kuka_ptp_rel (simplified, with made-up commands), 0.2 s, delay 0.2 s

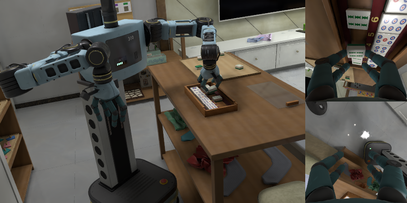R joints 93 83 -78 124 -81 102 41, 373 -329 188, 0 0 -100, -100 -1 0, 56, tips 19 -36 131, 19 36 131, -19 36 131, -19 -36 131. L joints 81 62 -93 119 82 -110 114, 353 308 66, -25 38 -89, -58 -80 -18, 37, tips 18 26 132, 19 -27 131, -19 -23 131, -19 23 131. Torso joints 603. Base. Camera 1112 -862 648, -64 64 -42, 74 67 -11

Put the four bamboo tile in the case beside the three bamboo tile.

L: PTP_REL {A1 -0.76, A2 -0.14, A3 -0.38, A4 -0.40, A5 -0.83, A6 0.78, A7 -0.10}
L: GRIP(21.6)
L: SET_thumb({thumb_x 0.0, thumb_y -1.7, thumb_z -0.7})
L: SET_index({index_x 0.0, index_y 2.6, index_z 0.0})
L: SET_middle({middle_x 0.0, middle_y 3.6, middle_z 0.3})
L: SET_ring({ring_x 0.0, ring_y -2.7, ring_z 0.3})
